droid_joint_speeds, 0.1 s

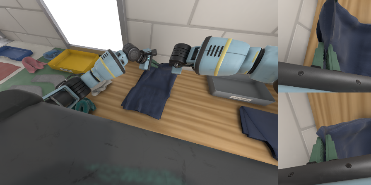R joints 117 15 -111 82 -122 71 -7, 652 -93 982, 61 -18 -77, -78 1 -62, 7. L joints 75 22 -51 83 61 -56 -61, 649 38 978, 48 -62 -62, -79 0 -62, 7. Torso joints 461. Base. Head 15 55. Camera 149 19 1367, 55 15 -82, 26 -97 0

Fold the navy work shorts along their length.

[0.14, 0.17, 0.08, 0.52, 0.19, 0.29, 0.13, 0.95, -0.07, 0.19, -0.01, 0.63, -0.15, -0.36, 0.57, 0.96, 0.000, 0.000, 0.000, 0.00, 0.00, 0.00]
